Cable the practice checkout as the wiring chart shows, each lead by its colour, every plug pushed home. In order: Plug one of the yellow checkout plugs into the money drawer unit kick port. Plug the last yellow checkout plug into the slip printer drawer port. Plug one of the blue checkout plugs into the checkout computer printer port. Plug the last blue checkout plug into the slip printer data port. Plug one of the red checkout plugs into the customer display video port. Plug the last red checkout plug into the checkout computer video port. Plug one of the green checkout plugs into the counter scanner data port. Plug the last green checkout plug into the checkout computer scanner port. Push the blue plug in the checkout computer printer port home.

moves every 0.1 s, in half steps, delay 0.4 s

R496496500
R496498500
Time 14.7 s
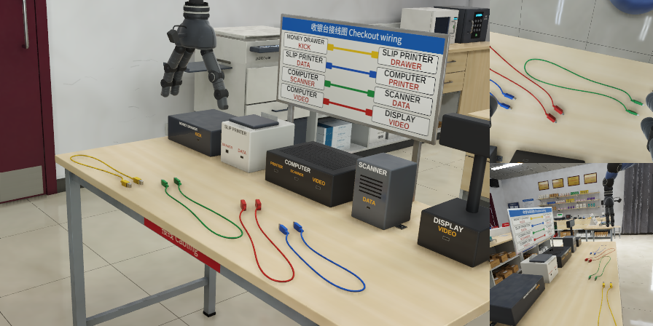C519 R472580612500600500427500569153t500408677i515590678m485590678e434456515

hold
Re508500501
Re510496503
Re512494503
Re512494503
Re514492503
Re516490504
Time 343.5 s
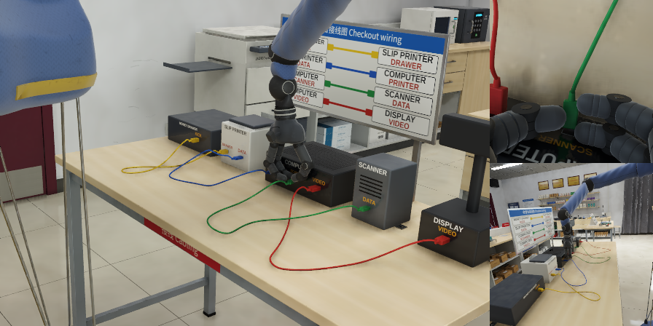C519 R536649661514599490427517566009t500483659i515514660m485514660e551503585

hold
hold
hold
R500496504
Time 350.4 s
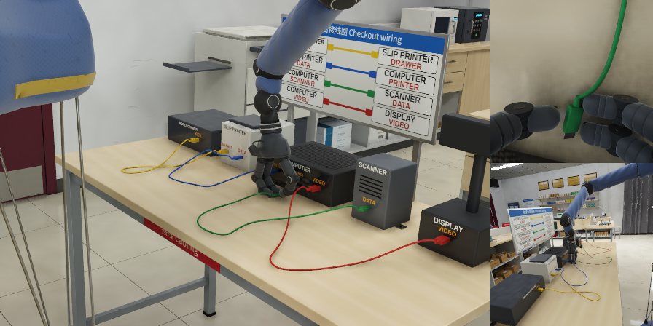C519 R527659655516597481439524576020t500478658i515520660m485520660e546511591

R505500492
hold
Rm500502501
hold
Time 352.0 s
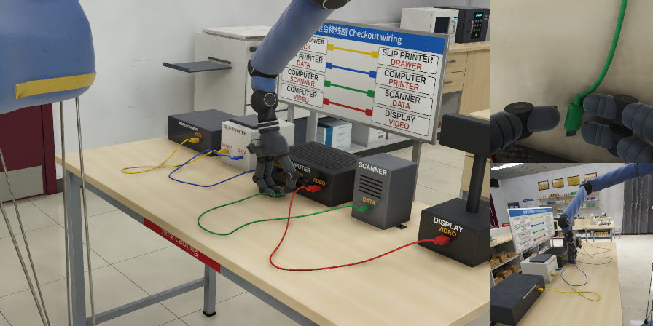C519 R528658655520594474442533574021t500478658i515520661m485521661e543511598

R498502498t500503500i500495500m500495500
Rt500503500i500495500m500495500
Rt500503500i500495500m500495500
Rt500500499i500499499m500499499
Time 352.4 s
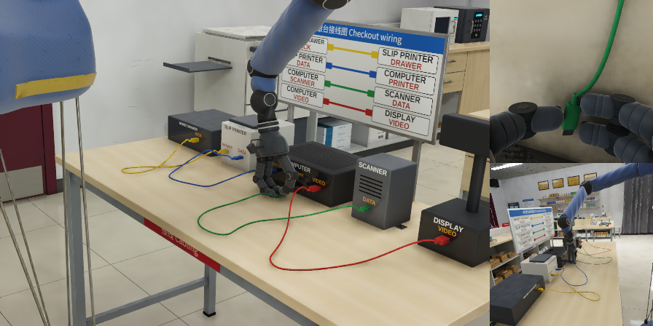C519 R528658655521594474442533574013t500482658i515517660m485517660e542511598

Rt500502498i500498498m500498498
Rt500503497i500498498m500498498
hold
Rt500504498i500497499m500497499
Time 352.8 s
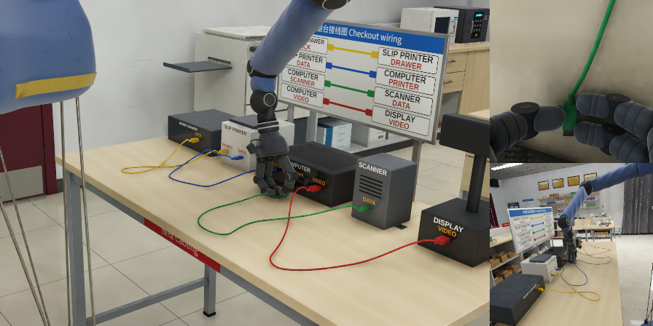C519 R528658655521594473442534574009t500483660i515514661m485514661e542511599

hold
hold
R500504496509500507500t500505497
R500508496521500516500t500508496i500495498m500495498
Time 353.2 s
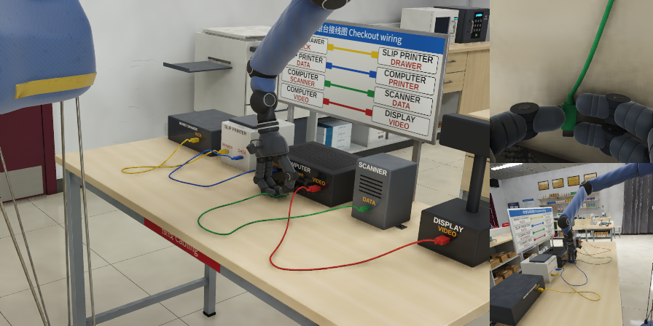C519 R528658655521594473442534574009t500482659i515514660m485514660e542511599

R503508492526500519500i500494497
R500506496526500521500m500495498
R498508498524500520500i500495498
R498510498522500518500e528510418
R498510500515500512500
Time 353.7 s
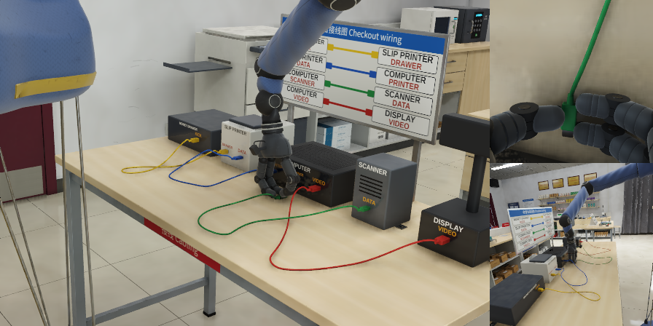C519 R528659655514597482440523577009t500482659i515513660m485513659e546511591

R498512500i500494497m500494497
hold
hold
R496496502t500511495i500491495m500491496
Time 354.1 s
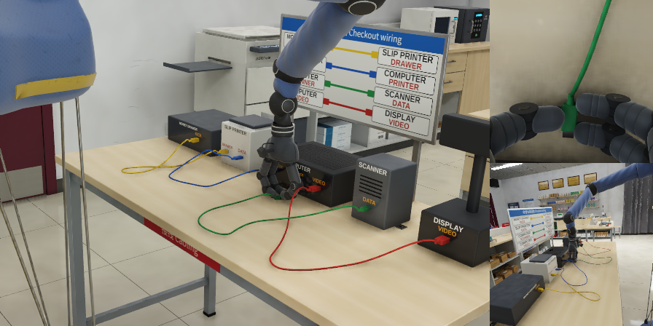C519 R529660654502600498439502579009t500482658i515514660m485514660e554511573

R498480502t500512495i500490495m500490496
R502468504502496498500t500512494
R505458509500492496500
R507458513500492496500t500512493
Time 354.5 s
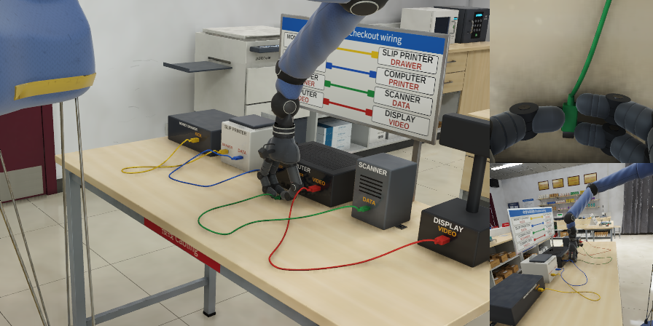C519 R528660655501600499439501579009t500482658i515514660m485514659e555511570

R510462517500492498500
R514474517500494498500e499482512
R515486515
R507492509
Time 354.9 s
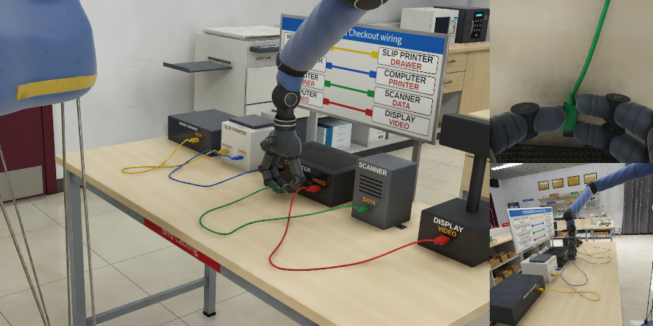C519 R530654656502600500436501577009t500483659i515514661m485514660e556508569

hold
R498496500
hold
hold
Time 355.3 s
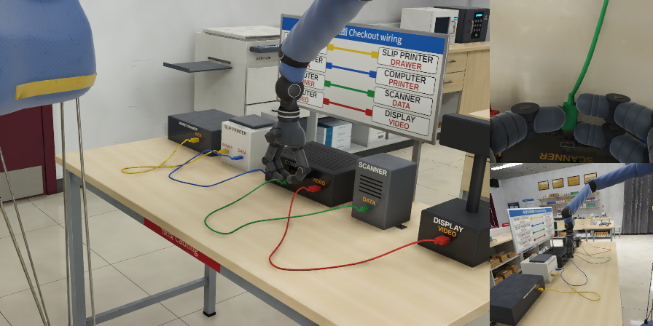C519 R533649659503600500433502575009t500483659i515514661m485514660e556504571

R500498502
R502498502502500498500
R502498504504500498500
R502496502
R500496502502502500500
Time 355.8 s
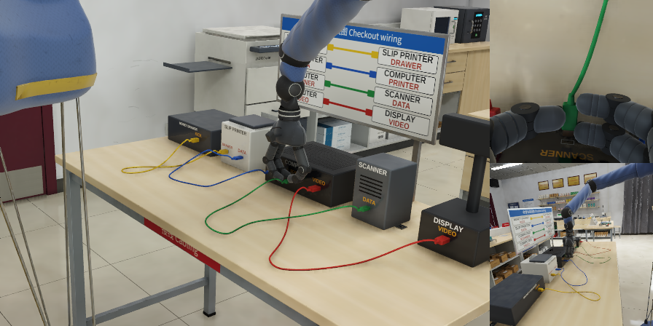C519 R533649660503600500433502575009t500483659i515514661m485514660e556504571

R500496504
R500498504
R502498504
hold
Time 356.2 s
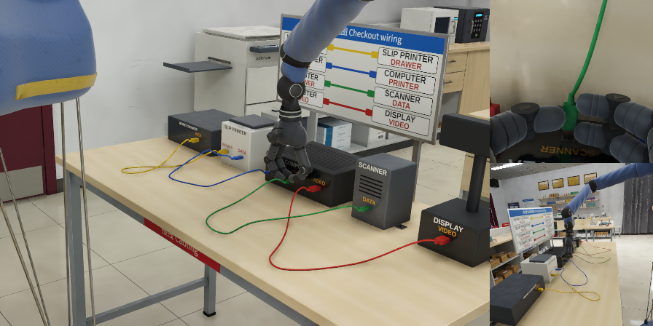C519 R534649660504600502434501575009t500483659i515514661m485514660e556504570

R502496502
hold
R500498502
hold
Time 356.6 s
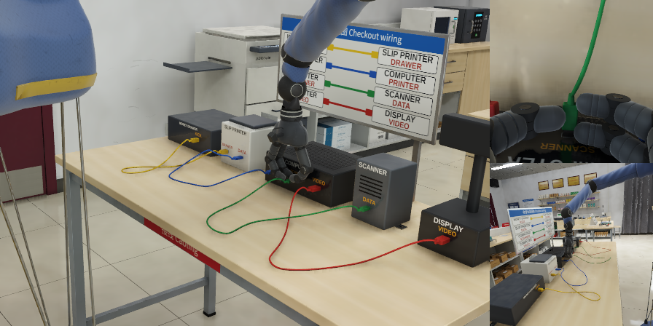C519 R535649661504600503434500575009t500483659i515514661m485514660e556504570

hold
R500496502
R502496504
R503498506
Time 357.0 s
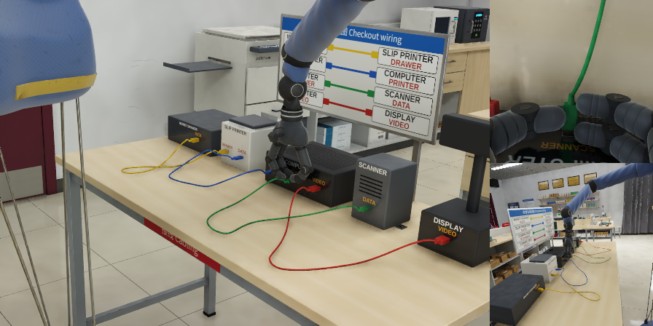C519 R535649661504600503434500575009t500483659i515514661m485514660e556504570

R505498507
hold
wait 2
R500496502t500506496i500495497m500494497
Rt500500501i500499500m500499500
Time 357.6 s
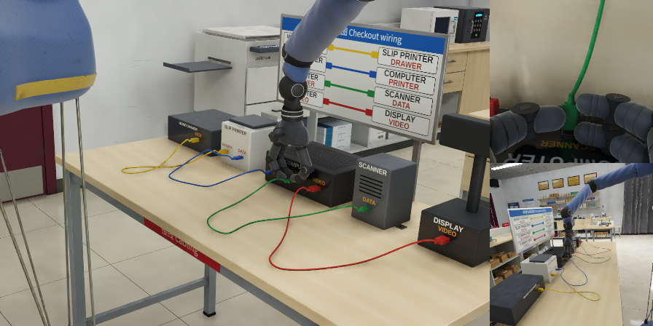C519 R535649661503600502434500575009t500483659i515514661m485514660e556504571

R498498502t500498500i500502500m500502500
Rt500497500i500503500m500503500
R498496500t500495499i500505500m500505500
R498496500500500500500t500492500i500509500m500510501
Ri500509500m500513501
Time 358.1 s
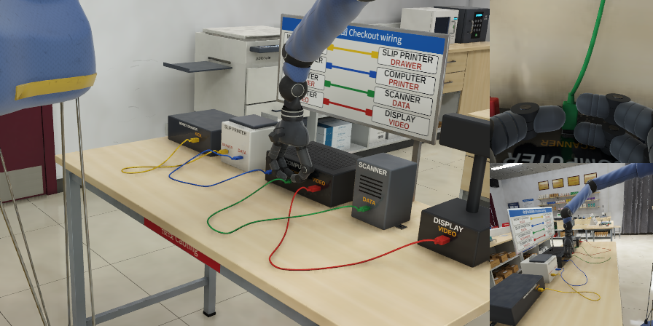C519 R535649662504600503434500575009t500483659i515514661m485514660e556504571

Rt500496500m500512500
Ri500503499m500509500
R496498500m500506500
R494502497500496498500
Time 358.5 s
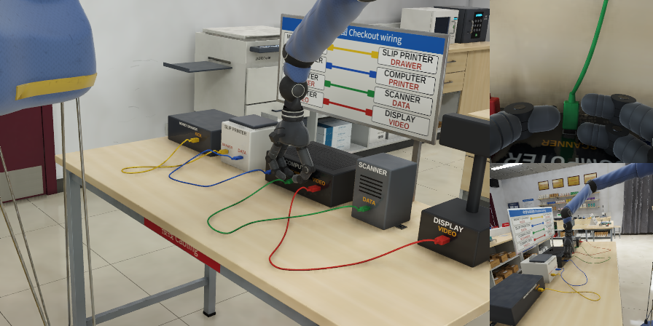C519 R536649661504600503434500575021t500476659i515520661m485519660e556504570

R492506495502494498500m500501500
R490510495502494498500m500497500
R493510493502494498500m500495500
R492508495502494498500
